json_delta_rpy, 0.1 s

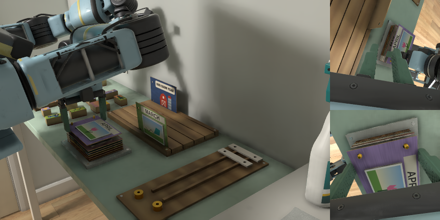R 378 58 850, 0 1 -100, 100 1 0, 103. L 549 80 993, -32 -55 -77, -87 -15 47, 24. Base. Camera 40 -853 1278, 52 76 -39, 81 -58 -5

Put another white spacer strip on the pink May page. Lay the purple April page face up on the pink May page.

{"right": {"position": {"x": 0.2, "y": 0.0, "z": 1.5}, "rotation": {"roll": -0.2, "pitch": -0.1, "yaw": -0.3}, "grip": 0.88}}
